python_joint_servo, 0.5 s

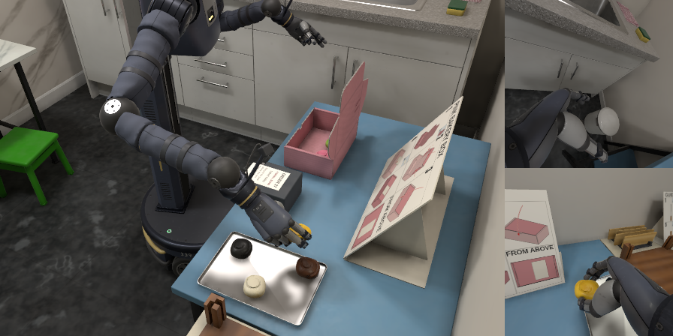R joints -27 63 27 81 72 -31 41, 472 -665 103, 50 30 -81, 60 -80 7, 35, tips 16 22 124, 24 71 125, 6 72 125, -10 41 64, -22 40 57. L joints -15 31 -3 139 3 -77 129, 454 275 133, 73 -46 -50, -26 -87 42, 96, tips 15 12 123, 24 -105 124, 6 -106 125, -10 -40 66, -22 -39 60. Torso joints 680. Base. Camera 514 -1378 890, -15 75 -64, 98 17 -3
right.servo_j([-0.472, 1.096, 0.477, 1.408, 1.249, -0.542, 0.709])
right.gripper.move(0.035)
right.move_thumb(0.016, 0.022, 0.124)
right.move_index(0.024, 0.071, 0.125)
right.move_middle(0.006, 0.072, 0.125)
right.move_ring(-0.010, 0.041, 0.064)
right.move_little(-0.022, 0.040, 0.057)
left.servo_j([-0.257, 0.547, -0.052, 2.425, 0.052, -1.336, 2.249])
left.gripper.move(0.096)
left.move_thumb(0.015, 0.012, 0.123)
left.move_index(0.024, -0.105, 0.124)
left.move_middle(0.006, -0.106, 0.125)
left.move_ring(-0.010, -0.040, 0.066)
left.move_little(-0.022, -0.039, 0.060)
torso.move(0.680)
base.move(0.000, 0.000, 0.000)

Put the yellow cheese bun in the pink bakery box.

right.servo_j([-0.625, 1.051, 0.556, 1.743, 1.252, -0.574, 0.647])
right.gripper.move(0.034)
right.move_thumb(0.015, 0.022, 0.124)
right.move_middle(0.006, 0.071, 0.126)
right.move_ring(-0.010, 0.041, 0.065)
right.move_little(-0.021, 0.039, 0.058)
left.servo_j([-0.256, 0.547, -0.051, 2.427, 0.054, -1.339, 2.249])
left.move_index(0.024, -0.106, 0.124)
left.move_middle(0.005, -0.106, 0.125)
left.move_little(-0.021, -0.039, 0.061)
torso.move(0.679)
